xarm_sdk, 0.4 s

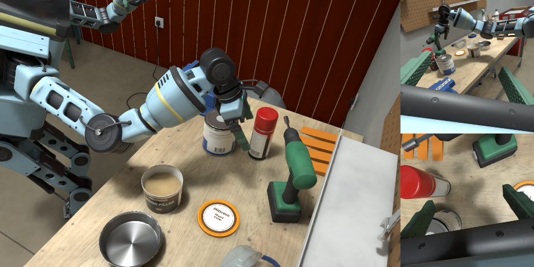R 609 -559 1094, 44 -16 -88, -45 -89 -5, 110. L 435 49 1221, -7 -100 -7, -91 9 -40, 110. Camera 275 -1130 1658, 25 70 -67, 96 -29 5
right.set_servo_cartesian([608.7, -559.5, 1093.9, -176.6, -27.6, -28.1])
right.set_gripper_position(847)
left.set_servo_cartesian([435.3, 49.1, 1220.7, -99.9, -66.3, -175.0])
left.set_gripper_position(850)

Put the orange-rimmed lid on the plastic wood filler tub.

right.set_servo_cartesian([542.6, -610.9, 1036.8, -177.3, -13.6, -31.5])
left.set_servo_cartesian([435.4, 48.7, 1220.6, -100.0, -66.3, -175.0])
